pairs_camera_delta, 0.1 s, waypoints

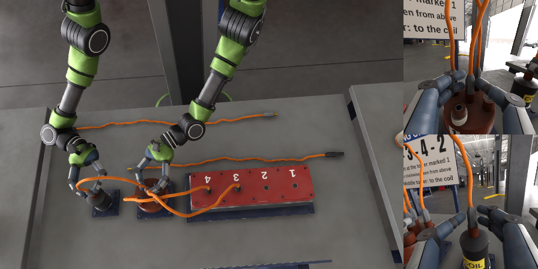R -335 167 899, 32 85 -42, -95 30 -10, 20, tips 0 -17 144, 12 19 147, -12 19 146. L -164 161 912, -28 91 -31, -95 -23 19, 17, tips 0 16 143, 12 -18 146, -12 -18 146. Base. Camera 1040, -3 -41 -91

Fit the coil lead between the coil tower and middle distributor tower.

R: position x=-1 y=-2 z=+2 rotation rx=+0.3 ry=-0.2 rz=+0.0 grip=+5 thumb thumb_x=+0 thumb_y=-4 thumb_z=+1 index index_x=+0 index_y=+2 index_z=+0 middle middle_x=+0 middle_y=+2 middle_z=+1 | L: position x=+1 y=-2 z=+2 rotation rx=+0.3 ry=+0.3 rz=-0.1 grip=+1 thumb thumb_x=+0 thumb_y=+0 thumb_z=+0 index index_x=+0 index_y=+0 index_z=+0 middle middle_x=+0 middle_y=+0 middle_z=+0 | base forward=+1 left=-1 turn_left=+0.0
